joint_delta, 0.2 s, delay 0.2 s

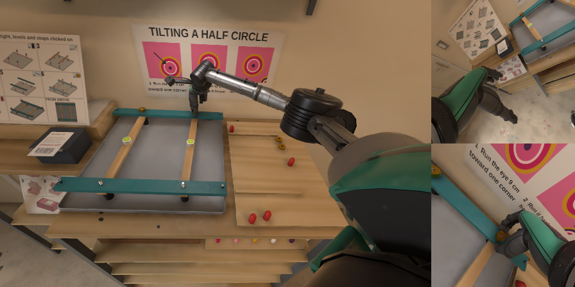R joints 79 41 -73 60 52 -61 45, 692 -342 85, 0 0 -100, 94 -35 0, 35, tips 16 22 124, 24 72 125, 6 72 125, -10 41 60, -22 40 54. L joints 57 105 -44 130 98 -54 9, 398 323 218, 0 -1 -100, -93 37 0, 96, tips 15 12 123, 21 -106 124, 4 -106 125, -13 -107 122, -28 -104 102. Torso joints 280. Base. Head -33 38. Camera 111 -47 491, 60 -43 -67, -54 -84 5

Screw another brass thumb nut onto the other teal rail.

R516537518545523472465505t499497500i500502500m500502500r500499506l501499506 L500501500501500500501500
